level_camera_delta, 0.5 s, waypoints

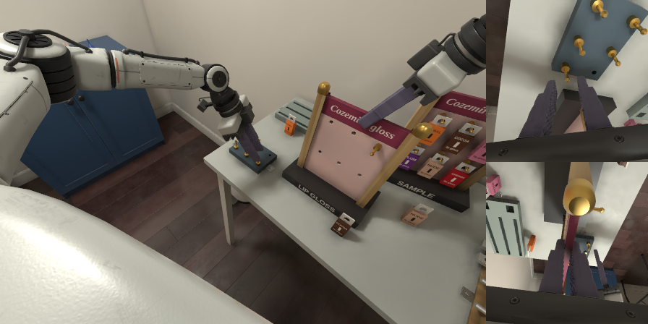R 268 287 371, -30 91 30, -71 0 -70, 9. L 44 480 456, 44 89 -7, 26 -5 96, 32. Base. Head 28 49. Camera 557, 0 75 66, 100 0 0

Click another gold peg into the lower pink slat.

R500500500500500500491 L507540501495500504500 B500500500 E499500
